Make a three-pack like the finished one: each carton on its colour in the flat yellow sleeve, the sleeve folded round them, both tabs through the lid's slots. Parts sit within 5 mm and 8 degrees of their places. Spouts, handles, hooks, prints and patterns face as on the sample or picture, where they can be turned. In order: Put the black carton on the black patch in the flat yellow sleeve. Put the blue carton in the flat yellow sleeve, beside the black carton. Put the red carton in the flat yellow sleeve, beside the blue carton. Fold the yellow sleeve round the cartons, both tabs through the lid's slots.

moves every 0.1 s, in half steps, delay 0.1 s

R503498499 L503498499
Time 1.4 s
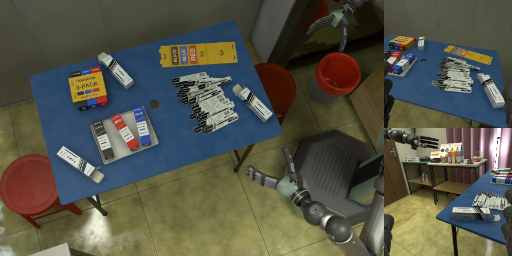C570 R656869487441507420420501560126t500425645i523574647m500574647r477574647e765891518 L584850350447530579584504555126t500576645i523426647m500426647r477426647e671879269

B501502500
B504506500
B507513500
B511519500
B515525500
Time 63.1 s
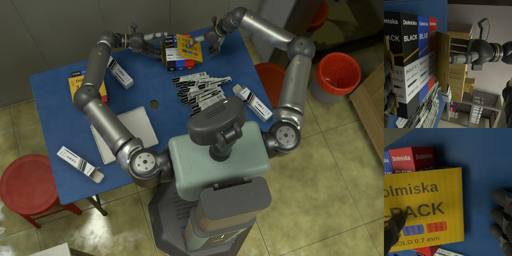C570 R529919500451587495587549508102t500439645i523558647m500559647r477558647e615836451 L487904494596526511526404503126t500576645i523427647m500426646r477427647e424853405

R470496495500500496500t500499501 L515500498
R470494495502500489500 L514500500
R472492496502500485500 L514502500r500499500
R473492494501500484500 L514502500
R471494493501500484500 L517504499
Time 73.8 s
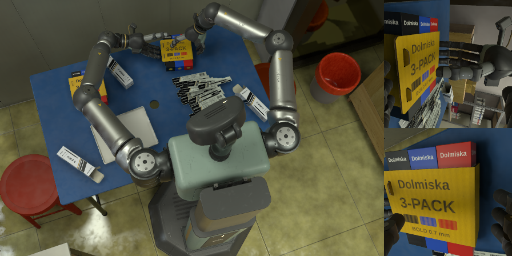C570 R516911499460592496591540509110t500435645i523563647m500563647r477564647e604829452 L484905494595529511529404504126t500576645i523426646m500426646r477426647e423850404

R552438500496500528500t500490500i500509500m500506500r500505501 L488454497498500525500
R553436503497500531500m500505500r500505500 L490452496496500528500
R544448502497500527500r500503500 L490458496496500526500
R532462502498500518500 L492466497497502519500
R516478501498498511500 L495480497500502512500
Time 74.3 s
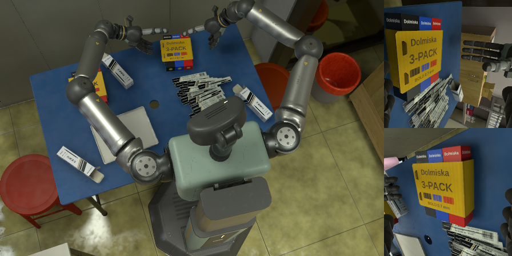C570 R529895500438579495578562507126t500424645i523574647m500574647r477574647e626830447 L481894493586550510549413506126t500576645i523426646m500426646r477426647e422830403

R504490500 L497492498
hold
hold
hold
hold
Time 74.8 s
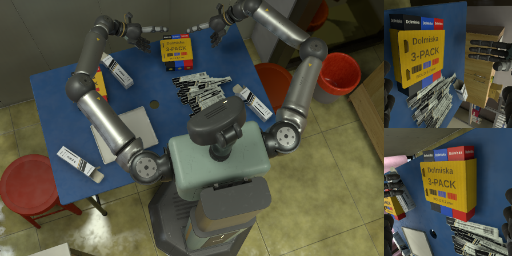C570 R530893501436577494576564508126t500424645i523574647m500574647r477574646e627830447 L480892494584553510552415506126t500576645i523426646m500426646r477426647e423828403

hold
hold
hold
hold
hold
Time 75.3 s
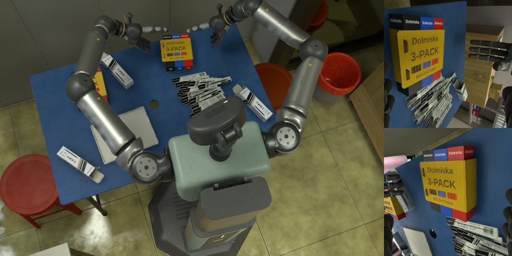C570 R530893501436577494576564508126t500424645i523574647m500574647r477574646e627830447 L480892494584553510552415506126t500576645i523426646m500426646r477426647e423828403

hold
hold
hold
hold
hold
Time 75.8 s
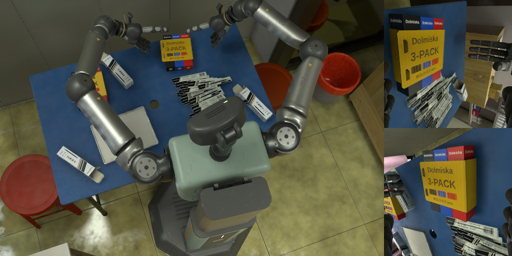C570 R530893501436577494576564508126t500424645i523574647m500574647r477574646e627830447 L480892494584553510552415506126t500576645i523426646m500426646r477426647e423828403

done
